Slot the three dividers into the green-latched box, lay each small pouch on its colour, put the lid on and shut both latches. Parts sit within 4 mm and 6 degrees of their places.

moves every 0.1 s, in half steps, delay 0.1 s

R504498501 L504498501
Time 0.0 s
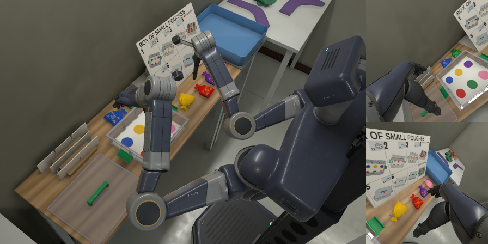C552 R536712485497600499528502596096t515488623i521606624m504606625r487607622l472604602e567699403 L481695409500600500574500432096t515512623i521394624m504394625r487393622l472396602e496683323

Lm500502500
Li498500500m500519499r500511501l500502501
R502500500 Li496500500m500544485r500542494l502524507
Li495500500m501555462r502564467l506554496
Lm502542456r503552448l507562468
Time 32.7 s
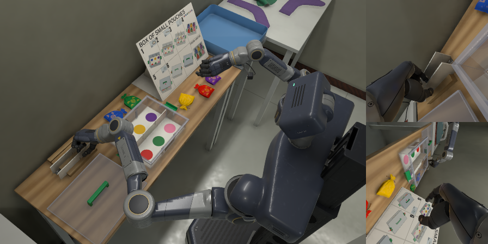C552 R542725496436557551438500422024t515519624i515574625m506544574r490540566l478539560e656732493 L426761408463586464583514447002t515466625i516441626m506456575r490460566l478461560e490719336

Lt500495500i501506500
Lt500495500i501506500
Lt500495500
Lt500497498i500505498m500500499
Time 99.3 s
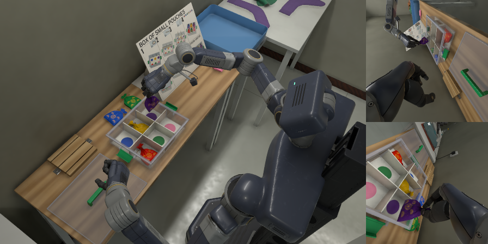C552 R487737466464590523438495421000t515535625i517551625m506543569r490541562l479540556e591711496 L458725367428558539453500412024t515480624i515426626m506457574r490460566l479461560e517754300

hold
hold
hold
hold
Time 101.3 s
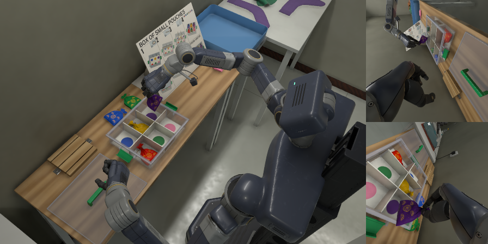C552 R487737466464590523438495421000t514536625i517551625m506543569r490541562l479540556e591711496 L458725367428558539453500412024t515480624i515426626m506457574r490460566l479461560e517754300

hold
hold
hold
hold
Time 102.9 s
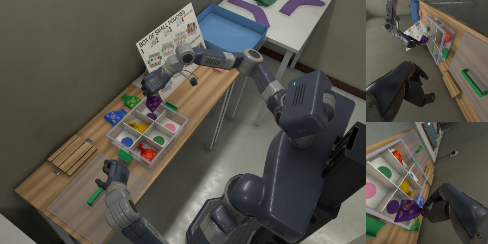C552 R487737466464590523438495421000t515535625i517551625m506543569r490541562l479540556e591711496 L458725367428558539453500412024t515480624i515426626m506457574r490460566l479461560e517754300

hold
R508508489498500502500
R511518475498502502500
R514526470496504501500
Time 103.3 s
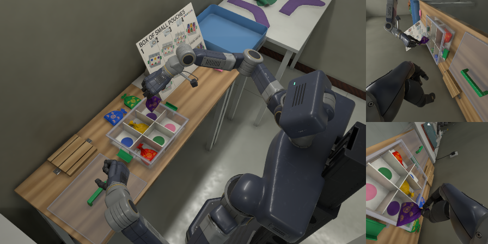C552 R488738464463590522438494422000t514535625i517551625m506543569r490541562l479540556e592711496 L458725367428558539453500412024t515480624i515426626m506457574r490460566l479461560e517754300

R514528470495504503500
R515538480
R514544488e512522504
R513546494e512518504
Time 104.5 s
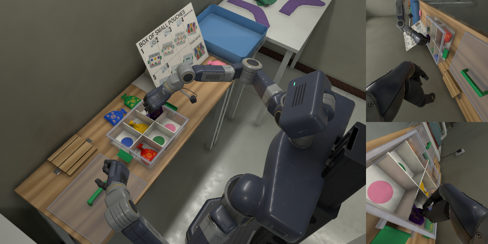C552 R488759463462590520438492422000t513535625i517551625m506543569r490541562l479540556e595724497 L458725367428558539453500412024t515480624i515426626m506457574r490460566l479461560e517754300

R494518517
R499510508t502502499i500501500m500500501r500500501
R502502502t502497500i499508501m500500503r500500502l500500502
Rt501493499i498513500m500500505
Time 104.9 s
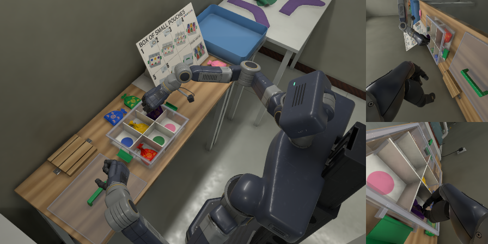C552 R487762466462590520439492421000t514536625i517552625m506543570r490541562l479540556e595727496 L458725367428558539453500412024t515480624i515426626m506457574r490460566l479461560e517754300

Rt501492500i499513500r500500502
Rt500493500i499508500r500500502l500499501
Rt501495500
Rt501496500r500499501l500499501
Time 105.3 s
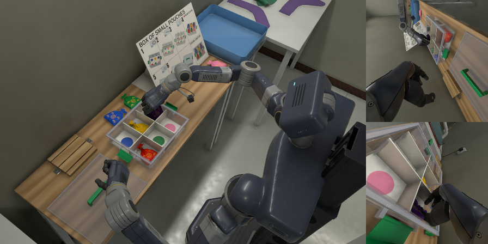C552 R487762466462590520439492421010t515529624i515565626m506544574r490541565l479540558e595727496 L458725367428558539453500412024t515480624i515426626m506457574r490460566l479461560e517754300

Rr500499501
hold
hold
R502492500t500502501i500497500
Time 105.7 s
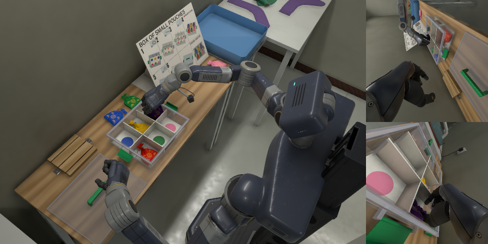C552 R487762466462590520439492421012t515527624i515565626m506544574r490540566l478539559e594727496 L458725367428558539453500412024t515480624i515426626m506457574r490460566l479461560e517754300

R502484500t500501500i500497499
R502474500t500503500i501495499m500500498r500500498l501500499e498482502
R502466500i500500499m500500499r499500500l501500501e496480501
R502458500t500502500i500501500m500500501e494478501
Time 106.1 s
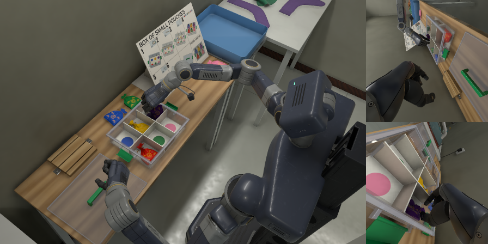C552 R487758466462590520439492421009t515529624i516561625m506544573r490540565l479539559e594725496 L458725367428558539453500412024t515480624i515426626m506457574r490460566l479461560e517754300

R502452498m500500501r500500501l500500501e494474501
R502452498e496472501
R502462498
R502478500
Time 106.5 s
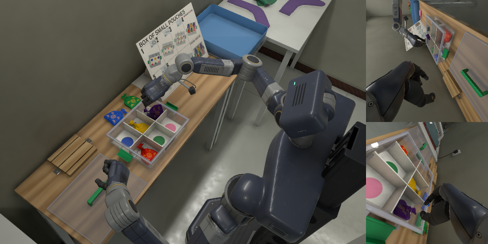C552 R487749466462590520439492421008t516530624i516563625m506544574r490540566l479539560e594719497 L458725367428558539453500412024t515480624i515426626m506457574r490460566l479461560e517754300

hold
hold
hold
R504504501502488498500t499499500i499502500
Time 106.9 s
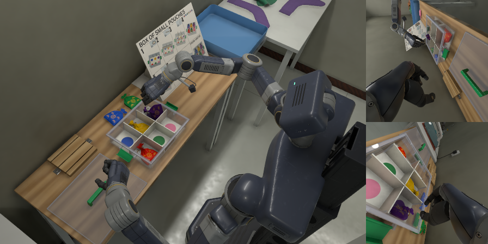C552 R487747466462590520439492421008t516530624i516563625m506544574r490540566l479539560e593718497 L458725367428558539453500412024t515480624i515426626m506457574r490460566l479461560e517754300

R504508503507476495500
R502510502507470491500
R502510502507470491500
R502510502509468491500
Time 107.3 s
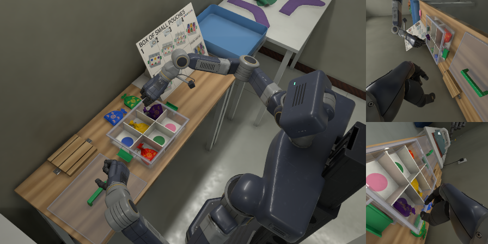C552 R487749467463591517453498412009t515529624i515564625m506544574r490540566l479539560e590719495 L458725367428558539453500412024t515480624i515426626m506457574r490460566l479461560e517754300

R502510502509468491500
R502510502509468491500
R504512503509468491500e467484479
R504518503507472493500
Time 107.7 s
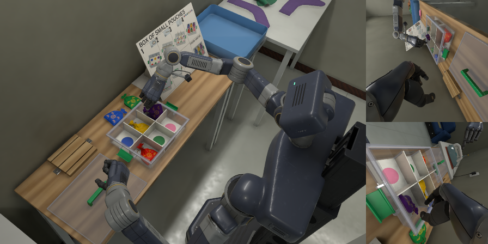C552 R487752467465593515476506403010t515529624i515564625m506544574r490540566l479539560e583718491 L458725367428558539453500412024t515480624i515426626m506457574r490460566l479461560e517754300

R504524503505478493500
R502532500503486496500
R502534502
R504530503
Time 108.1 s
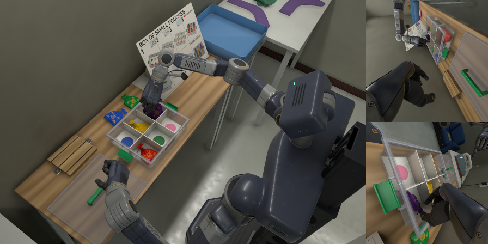C552 R487758467467594513491510401010t515529624i515564625m506544574r490540566l479539560e578717488 L458725367428558539453500412024t515480624i515426626m506457574r490460566l479461560e517754300

R504526501
R502522500
R502518500
hold
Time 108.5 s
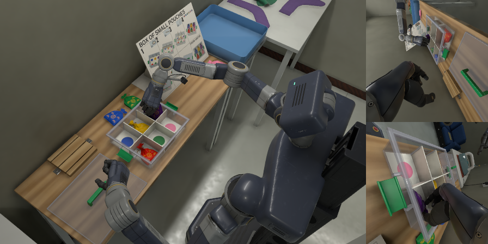C552 R487764467467594513491510401010t515529624i515564625m506544574r490540566l479539560e578721488 L458725367428558539453500412024t515480624i515426626m506457574r490460566l479461560e517754300

R504502501
Rt501504500i500498500
Rt501505500i500497500
Rt501505500
R502498500500500500500t500504500i500497500
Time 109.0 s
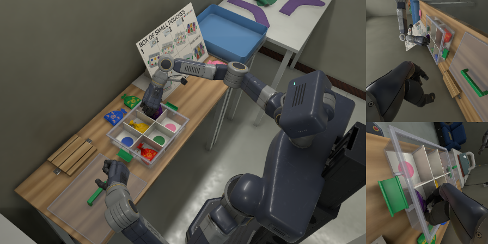C552 R487764467467594513490510401006t515532624i515563625m506544574r490540566l479539560e578722488 L458725367428558539453500412024t515480624i515426626m506457574r490460566l479461560e517754300

R502498498t500504500i500496500
Rt500504500
Rt500505500i500496500
Rt501505500i501496500
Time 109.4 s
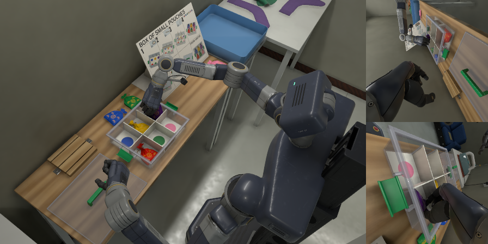C552 R487764467467594513490510401001t514536625i516559625m506544574r490540566l479539560e578722488 L458725367428558539453500412024t515480624i515426626m506457574r490460566l479461560e517754300

Rt501506500i501495500
Rt501506500i501495500
Rt500508500i500494500
Ri501493499
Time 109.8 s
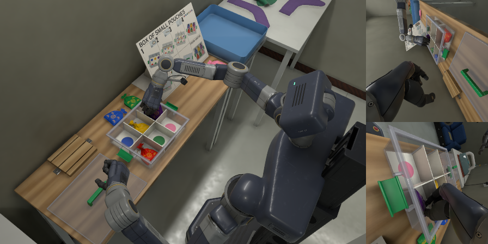C552 R487764467467594513490510401000t514539625i516556626m506544574r490540566l479539560e578722488 L458725367428558539453500412024t515480624i515426626m506457574r490460566l479461560e517754300

Rt501508498i501492498
Rt502509498i501494499
Rt501511497i501492498m500500498r500500498l500500499
Rm500500497l500500498
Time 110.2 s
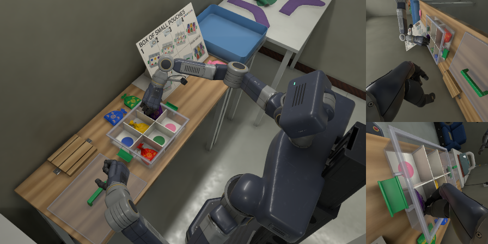C552 R487764467467594513490510401000t514540626i516556627m506544574r490540566l479539560e578722488 L458725367428558539453500412024t515480624i515426626m506457574r490460566l479461560e517754300

Rt501512497i501492498m500500497r500500497l500500497
Rm500500497
Rr500501498l500501498
hold
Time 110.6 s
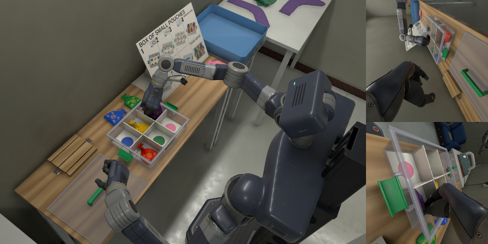C552 R487764467467594513490510401000t515539626i516555627m506544571r490540563l478539557e578722488 L458725367428558539453500412024t515480624i515426626m506457574r490460566l479461560e517754300

hold
Rr500500499
hold
hold
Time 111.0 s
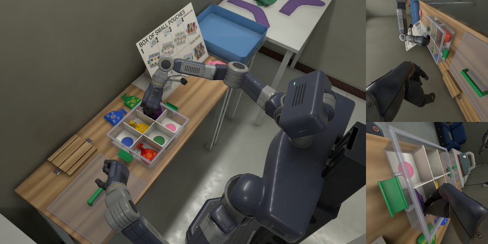C552 R487764467467594513490510401000t513539626i516555627m506544570r490541562l478540556e578722488 L458725367428558539453500412024t515480624i515426626m506457574r490460566l479461560e517754300

hold
hold
hold
hold
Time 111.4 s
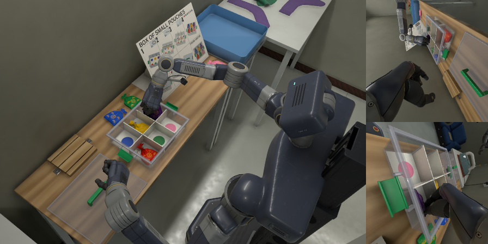C552 R487764467467594513490510401000t512540626i516555627m506544570r490541561l478540556e578722488 L458725367428558539453500412024t515480624i515426626m506457574r490460566l479461560e517754300

hold
hold
hold
hold
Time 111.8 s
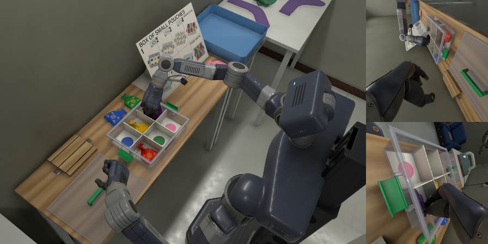C552 R487764467467594513490510401000t512540626i516555627m506544570r490541561l478540556e578722488 L458725367428558539453500412024t515480624i515426626m506457574r490460566l479461560e517754300

hold
hold
hold
hold
